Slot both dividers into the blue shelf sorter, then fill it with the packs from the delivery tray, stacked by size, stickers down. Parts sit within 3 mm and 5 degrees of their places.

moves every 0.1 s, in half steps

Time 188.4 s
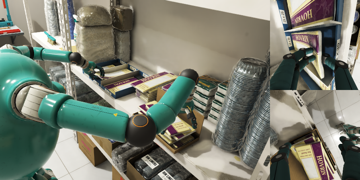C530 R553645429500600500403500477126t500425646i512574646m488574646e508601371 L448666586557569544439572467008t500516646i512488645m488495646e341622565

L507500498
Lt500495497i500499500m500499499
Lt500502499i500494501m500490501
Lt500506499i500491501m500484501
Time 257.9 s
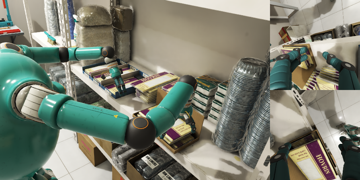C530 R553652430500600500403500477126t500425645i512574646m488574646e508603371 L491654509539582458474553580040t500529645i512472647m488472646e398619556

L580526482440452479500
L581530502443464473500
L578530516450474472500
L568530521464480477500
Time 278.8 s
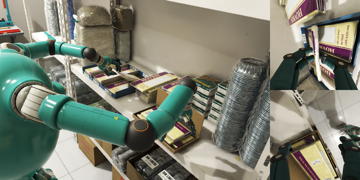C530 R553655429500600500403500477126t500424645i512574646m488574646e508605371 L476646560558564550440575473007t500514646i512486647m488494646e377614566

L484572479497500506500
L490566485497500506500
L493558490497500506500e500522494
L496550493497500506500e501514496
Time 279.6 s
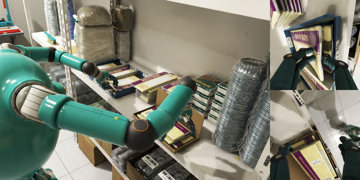C530 R553655429500600500403500477126t500424645i512574647m488574646e508605371 L473666555554569548435571472009t500517647i512488646m488495645e377623564

L500500500499500501500
hold
hold
hold
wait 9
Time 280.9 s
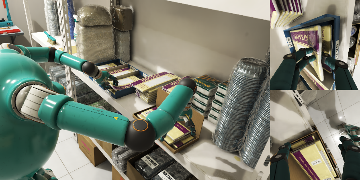C530 R553655429500600500403500477126t500424645i512574646m488574646e508605371 L473666555554569548435571472008t500517647i512488646m488495645e377623564

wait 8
L499502499
L496502496
L494500494
L496500496m500503499
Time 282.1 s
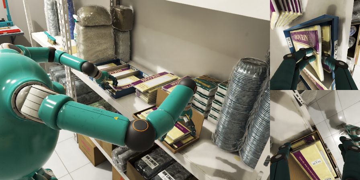C530 R553655429500600500403500477126t500424645i512574646m488574646e508605371 L472666555554569548435571472008t500517647i512488646m488495645e376623564

Lt500494497i500501499m500498500
Lt500501498i500495500m500489501
L499500499t500505498i500491500m500484501
Lt500505499i500491501m500485501
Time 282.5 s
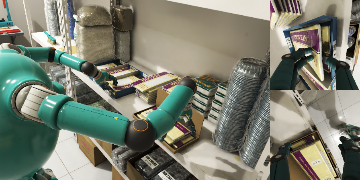C530 R553655429500600500403500477126t500424645i512574646m488574646e508605371 L472666554554569548435571472017t500520646i512484646m488487646e376623564

Lt500504499i500492501
Lt500503500i500496501
Li500499500m500499500
Li500501500
L500498500t500499500
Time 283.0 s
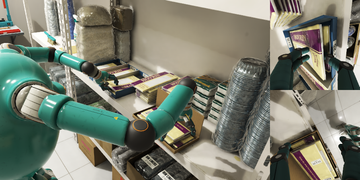C530 R553655429500600500403500477126t500424645i512574646m488574646e508605371 L472666554554569548435570472031t500525646i512477646m488478646e376623564

L500496500
Lt500498499
L500496500t500498499
Lt500497499
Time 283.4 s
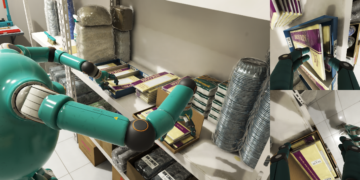C530 R553655429500600500403500477126t500424645i512574647m488574646e508605371 L472665554554569548435570472029t500524645i512478646m488478646e376623564

L500496500t500498500
Lt500498500
L491496495
L454496464
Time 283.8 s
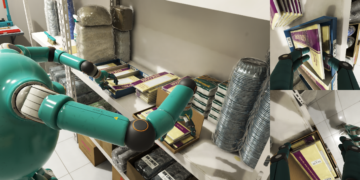C530 R553655429500600500403500477126t500424645i512574647m488574646e508605371 L470664553554569548435571472028t500523645i512478646m488478646e376622565

L419498437
L438498449
L475500479
Lt500501500
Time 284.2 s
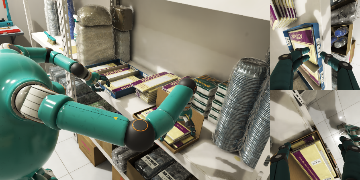C530 R553655429500600500403500477126t500424645i512574646m488574646e508605371 L460664545554569548435571472027t500522645i512478646m488478646e371625565

L501502501
hold
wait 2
R500500500
hold
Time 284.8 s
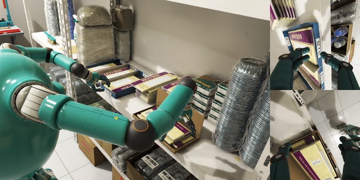C530 R553655429500600500403500477126t500424645i512574647m488574646e508605371 L460664545554569548435570472028t500523645i512478646m488478646e371625565

hold
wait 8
L503500503e504492501
L509500505
L510500507
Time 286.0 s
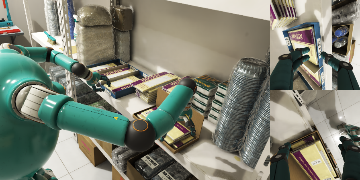C530 R553655429500600500403500477126t500424645i512574646m488574646e508605371 L461664546554569548435570472028t500523645i512478646m488478646e372624565

L510500507
L510500507
L510500507
L509500505
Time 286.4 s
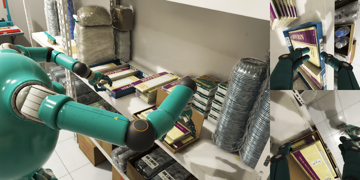C530 R553655429500600500403500477126t500424645i512574646m488574646e508605371 L463664547554569548435570472028t500523645i512478646m488478646e373623565

L509498505
L510500507
L510500507
L509500505
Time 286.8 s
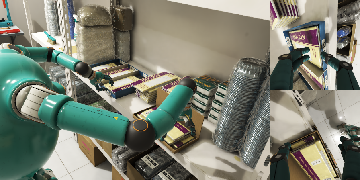C530 R553655429500600500403500477126t500424645i512574646m488574646e508605371 L465664549554569548435570472028t500523645i512478646m488478646e374623565

L509500505
L510500507
L510500507
L510500507
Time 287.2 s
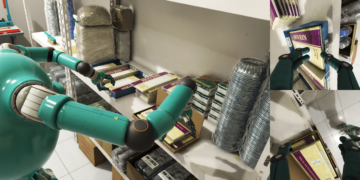C530 R553655429500600500403500477126t500424645i512574646m488574646e508605371 L467664550554569548435570472028t500523645i512478646m488478646e375623565

L510500507
L509498505
L504498504
L504500504t500499500
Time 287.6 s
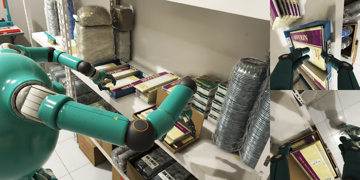C530 R553655429500600500403500477126t500424645i512574646m488574646e508605371 L469664551554569548435570472029t500524645i512478646m488478646e375623565

hold
L499500499t500498500
L493498496
L491498495
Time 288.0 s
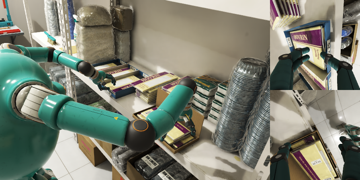C530 R553655429500600500403500477126t500424645i512574646m488574646e508605371 L468664551554569548435570472028t500523645i512478646m488478646e375623565

L490500493
L491500492
L491500492t500501500
L490498493
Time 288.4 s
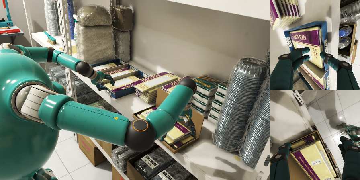C530 R553655429500600500403500477126t500424645i512574646m488574646e508605371 L466664549554569548435570472028t500523645i512478646m488478646e374623565

L490498493
L491500492
L491502492
L491502492
